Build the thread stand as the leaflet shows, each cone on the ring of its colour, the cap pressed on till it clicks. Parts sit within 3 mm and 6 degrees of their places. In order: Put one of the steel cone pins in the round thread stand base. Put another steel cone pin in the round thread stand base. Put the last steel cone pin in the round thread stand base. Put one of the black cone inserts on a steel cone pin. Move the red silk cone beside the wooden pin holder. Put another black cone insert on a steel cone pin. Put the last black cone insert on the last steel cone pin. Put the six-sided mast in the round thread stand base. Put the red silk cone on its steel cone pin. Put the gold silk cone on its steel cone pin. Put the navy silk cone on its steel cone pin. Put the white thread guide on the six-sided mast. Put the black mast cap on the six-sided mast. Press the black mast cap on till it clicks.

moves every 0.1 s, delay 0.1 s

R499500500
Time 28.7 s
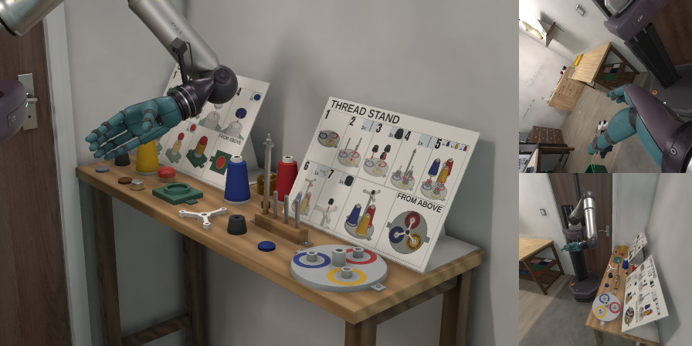C519 R437590577469518406411530535096t515488623i521606624m504606625r487607622l472604602e423515646

Rm500498500
Ri498500500m500481499r500489501l500498501
R499499499i496500500m500456485r500458494l502476507
Ri495500500m502444462r502436467l506446496
Rm502458456r503448447l507438468
Ri498500500m502481468r502475456l504461454
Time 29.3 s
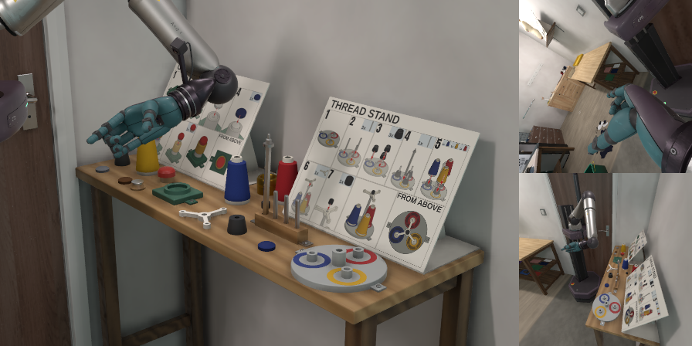C519 R437590577469517406411530535076t515488623i517605624m505553600r488551604l476564606e423515646

Rl502488462
Rm500499494l500500484
Rm500500495r500501495l501500495
hold
R498501500499500498500
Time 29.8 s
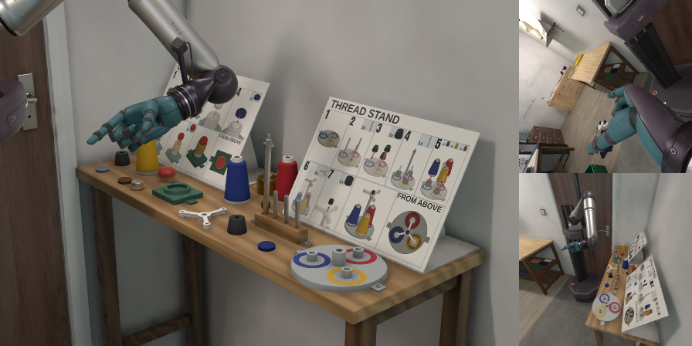C519 R437590577469517406411530535072t515488623i516605624m506543575r490539568l479538561e423515646

R497504499499501496500l500501499
R496507499497501492500
R495510499496502488500e497495496
R493513500495504484500e496492494
R492517501494505480500e495490492
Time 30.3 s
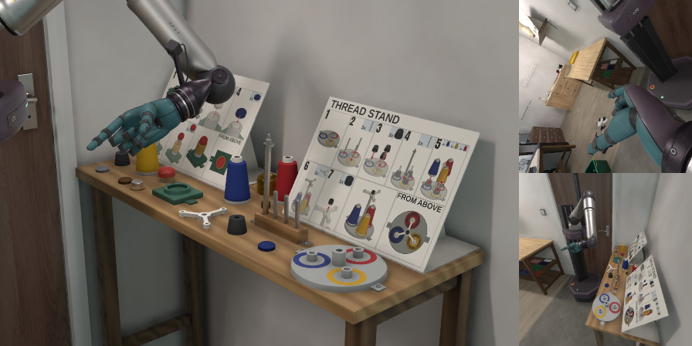C519 R436592577470517406414538535072t515488623i516605624m506543574r490540566l479539560e423514646

R491521502493507476500e494489492
R490524504492509473500e492487492
R490526506492512469500e491486491
R490528510491515466500e489484491
R490530513491519463500e488483490
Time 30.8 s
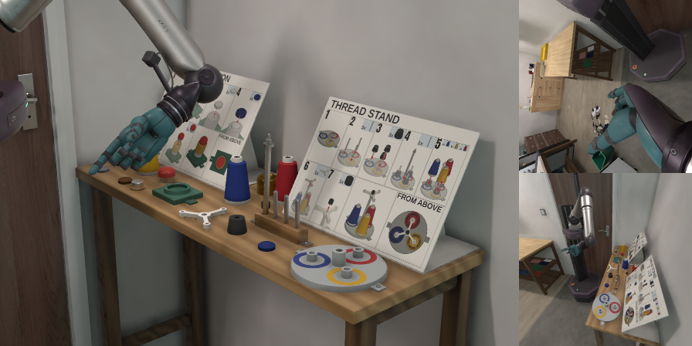C519 R433600578465518408436567537072t515488623i516605624m506543574r490540566l479539560e420510643

R491532517491522461500e487482489
R492533521492526459500e485481489
R495533525493530458500e484480489
R497532529495534457500e483480488
R500530533497538456500e481480488
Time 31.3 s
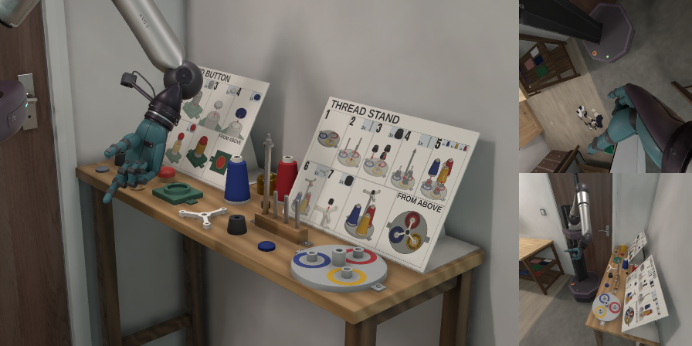C519 R429615587447532421498592538072t515488623i516605624m506543574r490540566l479539560e414502638

R503528537499541456500e480479489
R506524539501544457500e479480489
R510519541503547458500e479480490
R514514541506549460500e478481490
R516508540509550461500e478482490
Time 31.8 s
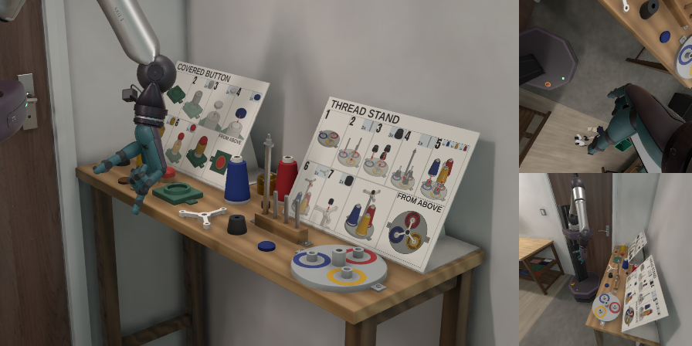C519 R431625601438562451560577522072t515488623i516606624m506543574r490540566l479539560e408496635

R517504538511552463500e479484491
R517500535514553465500e480485491
R525498537516547466500e486490495
R537497546517536467500e493495500
R545495555518525468500e500500505
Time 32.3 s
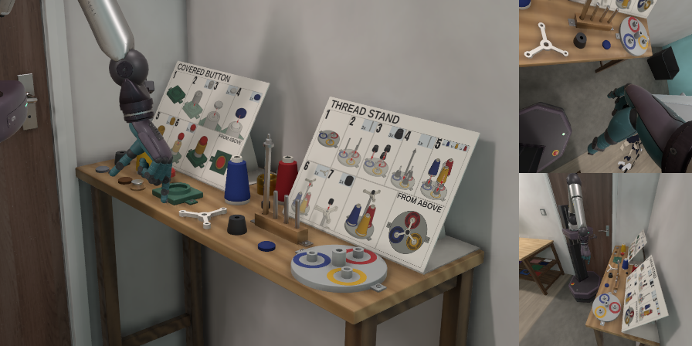C519 R442627620464593504590536475072t515488623i516605624m506543574r490540566l479539560e400489632

R547492563519517469500e504503507
R542488564520513471500e505504508
R535484562521511474500e506504508
R528482557521509477500e505504507
R522481551520508480500e505503506
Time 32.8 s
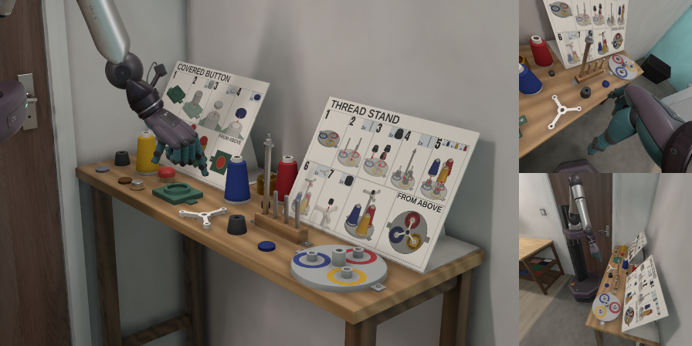C519 R458624642500596529592511464072t515488623i516605624m506543574r490540566l479539560e401490635

R517481545519506483500e505503506
R512482538517505486500
R509484531514504489500
R506487523511503492500
R503490515508502495500
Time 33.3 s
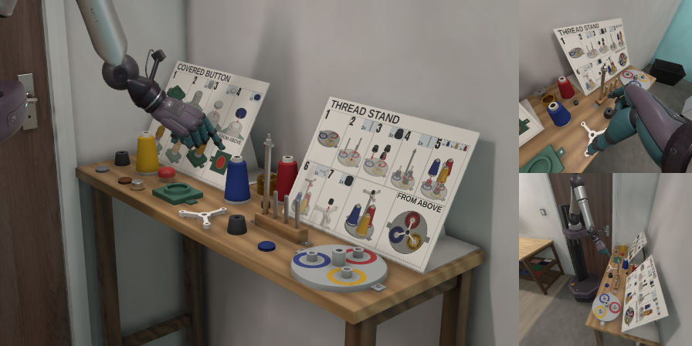C519 R466617659521585548591501458072t515488623i516605624m506543574r490540566l479539560e402491637

R501494508505501497500
hold
hold
hold
hold
hold
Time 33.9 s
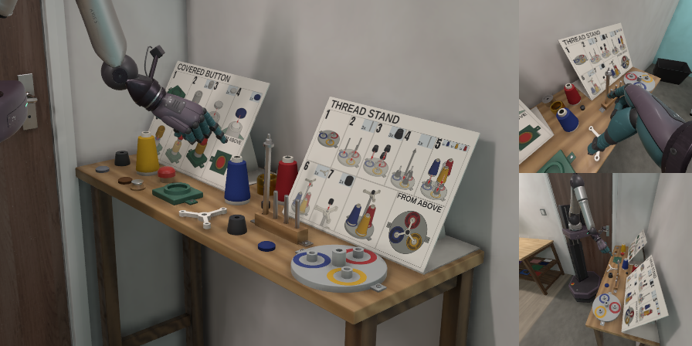C519 R466615662525581553590500457072t515488623i516605624m506543574r490540566l479539560e403491637

hold
R498499499
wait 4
B503497500
B510489500
B519479500
B527469500
B534461500
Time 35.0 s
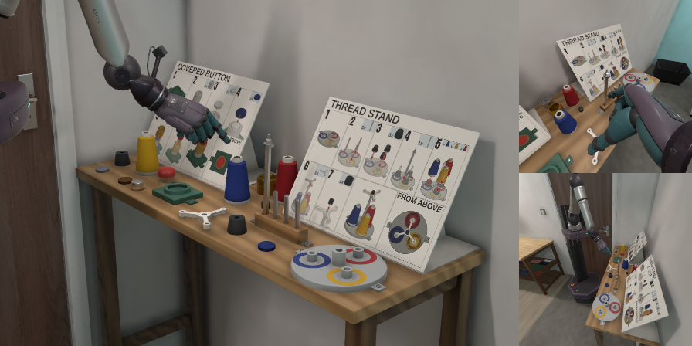C519 R470615659525581553590500457072t515488623i516605624m506543574r490540566l479539560e407491633

B540455500
B544451501
B545450501
B544451500
B540454500
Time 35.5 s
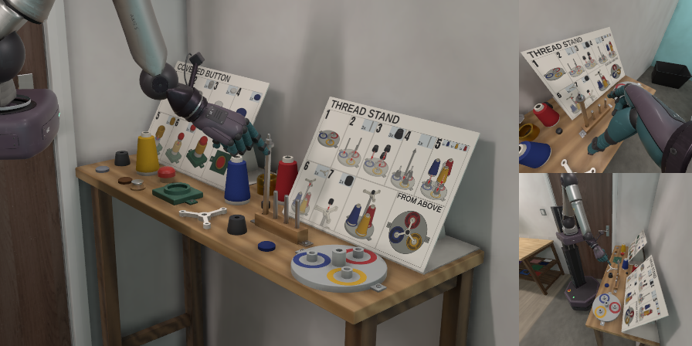C519 R492615637525581553590500457072t515488623i516605624m506543574r490540566l479539560e429491612

B536460500
B529467500
B522476500
B513485500
hold
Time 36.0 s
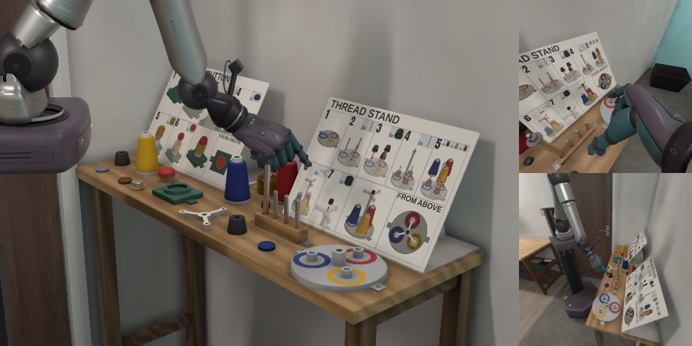C519 R511615619525581553590501457072t515488623i516605624m506543574r490540566l479539560e447491594

hold
hold
hold
hold
hold
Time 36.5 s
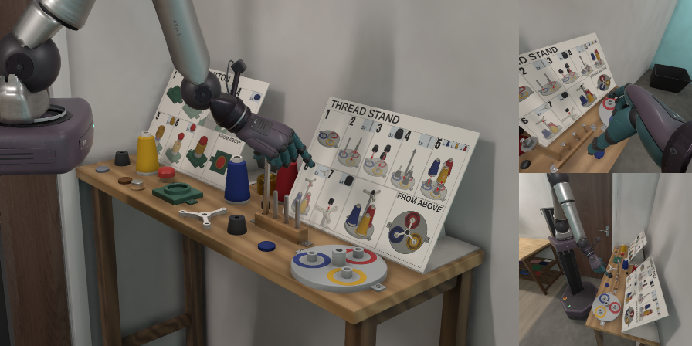C519 R512615619525581553590500457072t515488623i516605624m506543574r490540566l479539560e448491593

hold
hold
R501508503500501500500t500509501i500491501
R503517507500503500500t500512501i500489501
R505530514500505500500t500513501i500487501
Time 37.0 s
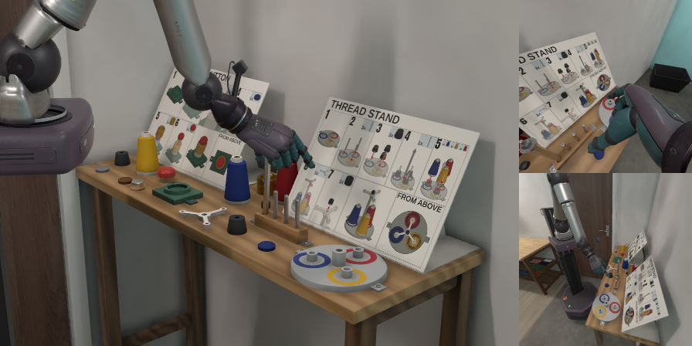C519 R512616619525581553590500456064t515493624i516600625m506543574r490540566l479539560e449491593

R507539518500506499500t500512500i500487500
R508542520500506499500t500513500i500486500
R508541520500505499500t500513500i500487500
R507533517t500512500i500487500
R506525514500502500500t500511500i500488500
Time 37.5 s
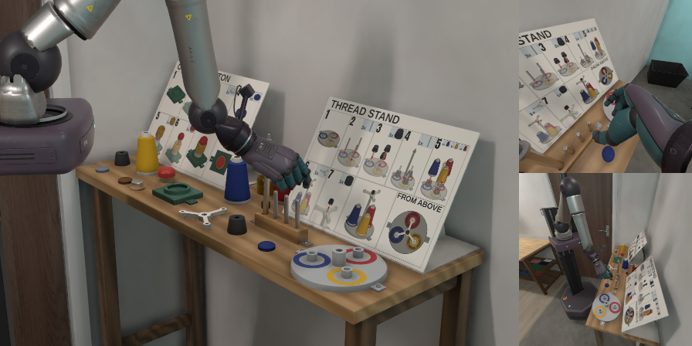C519 R516630626529581551587500450034t515512624i516579625m506543574r490540566l479539560e460503602

R504516509t500509500i500489500
R502509505t500509500i499496500
Rt500504500i499496500
Rt501506498i501491498m500500499r500500499l500500499
Rt500503500i500498500m500500501r500501500l501500500
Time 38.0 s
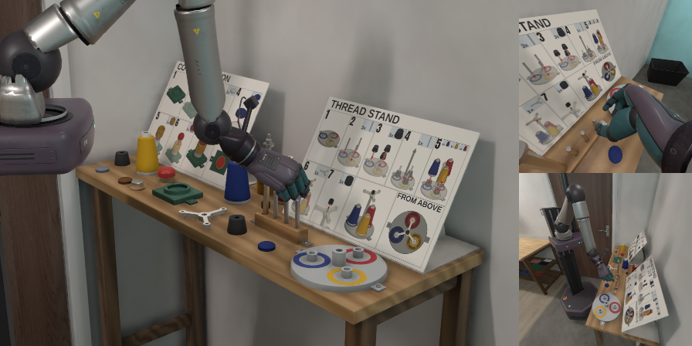C519 R517636629530581551586500449016t515525624i515568625m506543574r490540566l479539560e465509606

Rt500508498i501492498m500500499r500500499l500500499
Rt499500501i499503501m500500501r500500501l500500501
Rt500504499i500495499m500500499r500500499l500500499
Rt500497501i499504501m500500501r500500501l500500501
hold
hold
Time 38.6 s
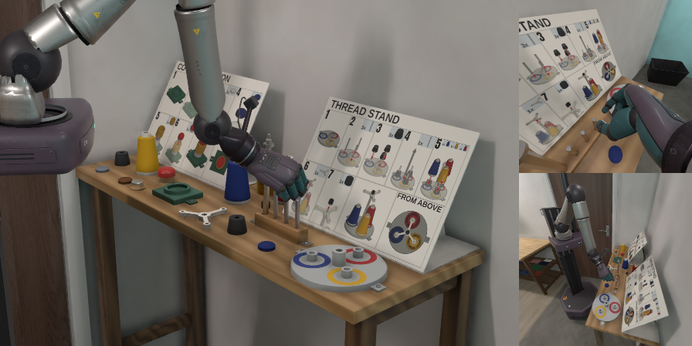C519 R517636629530581551586500449008t515530623i516562625m506543573r490540566l478539559e465510606

R501505502
R502510505r500500499
R504515508i500501500
R504516510
R504515509
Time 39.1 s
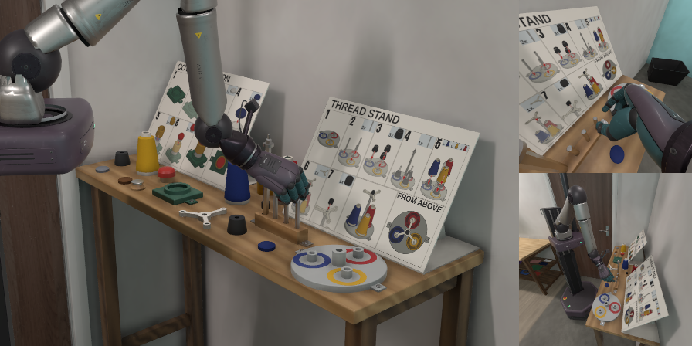C519 R518639631530581551586500449012t515527624i515566625m506543574r490540566l478539560e467513608

R503513508
R502510505
R501507503
hold
hold
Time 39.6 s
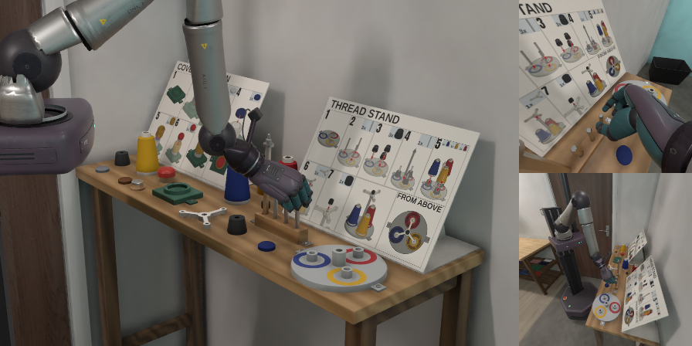C519 R520643633530581551586500449012t515527624i515566625m506543574r490540566l478539560e469517610

hold
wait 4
Rt500505500i500496500
hold
Ri500496500
Rt500504500i500496500
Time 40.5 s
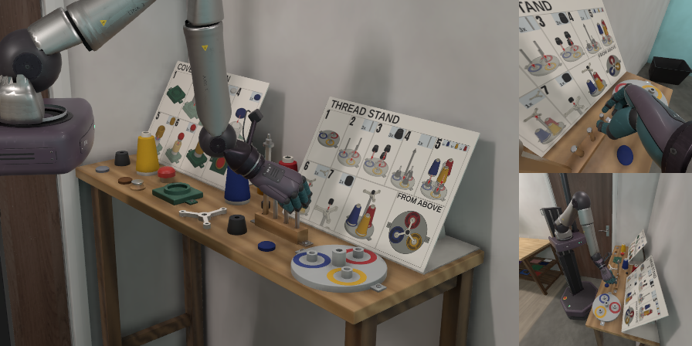C519 R520644633530581551586500449007t515531624i515563625m506543574r490540566l478539560e469517610

Rt500504500i500496500
Ri501495500
Rt500504500i501495500
Rt500504500i501495500
Rt500502499i500498499
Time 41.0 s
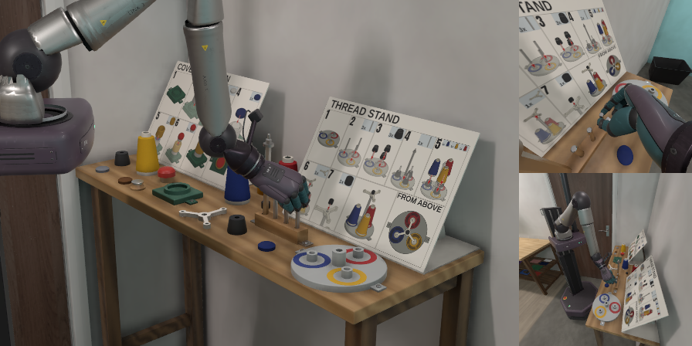C519 R520644633530581551586500449000t515535625i516558626m506543574r490540566l478539560e469517610

Rt500506498i500494498m500500498r500500498l501500498
Rt500507497i501494497m500500497r500500497
Ri501493498m500500497l501500497
Rt501507498m500500497r500500497
Rm500500497r500500497l501500498
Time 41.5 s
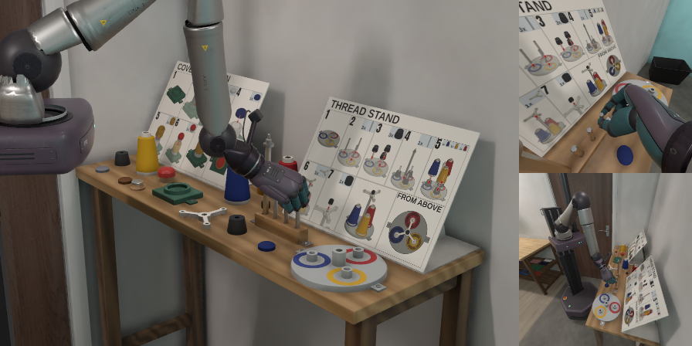C519 R520644633530581551586500449000t515536624i516557625m506543571r490540562l479539557e469517610

Rm500500497l500500498
Rm500500497r500500497l500500498
hold
Rm500500498r500501498l501499499
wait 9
R499491500
R499484500
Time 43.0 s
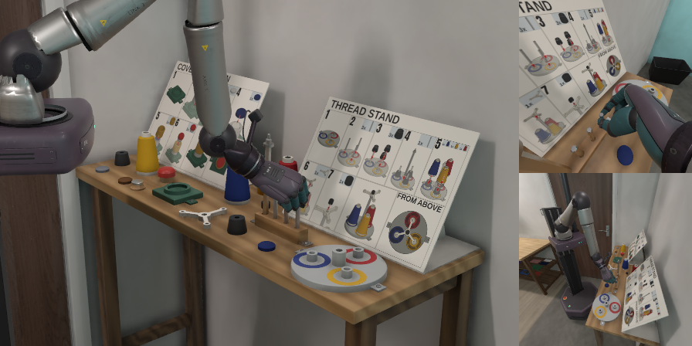C519 R520644633530581551586500449000t515536624i516557625m506544567r490541559l479539554e469517610

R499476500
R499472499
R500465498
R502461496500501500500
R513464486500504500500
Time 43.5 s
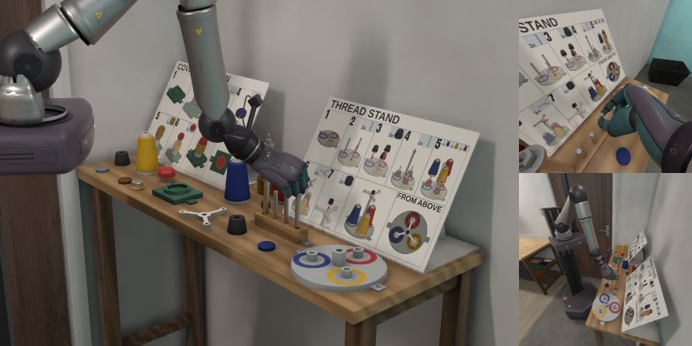C519 R520635634530581551586500449000t515536624i516557626m506544567r490541559l479539554e465510609

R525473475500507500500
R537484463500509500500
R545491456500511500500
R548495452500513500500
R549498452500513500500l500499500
